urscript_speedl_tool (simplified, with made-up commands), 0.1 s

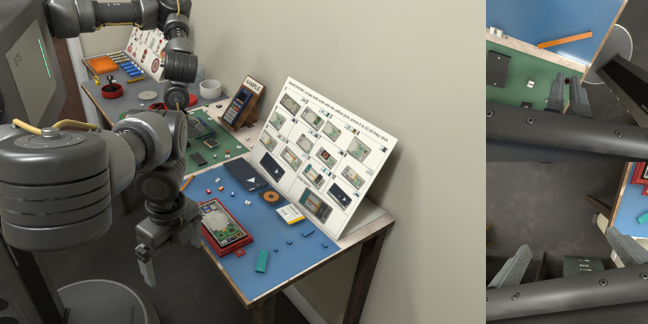R -131 619 520, 0 100 0, 63 0 78, 110. L -202 721 984, -11 99 -10, -72 -15 -68, 9. Base. Camera 797, 0 60 80, 100 0 0

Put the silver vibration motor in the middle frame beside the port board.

right: speedl(in_tool([0.000, 0.000, 0.000, 0.00, 0.00, 0.00]), a=5)
right: rq_move(0)
left: speedl(in_tool([0.228, 0.052, 0.012, -0.11, -0.05, 0.23]), a=5)
left: rq_move(238)
set_base([0.000, 0.000, 0.00])
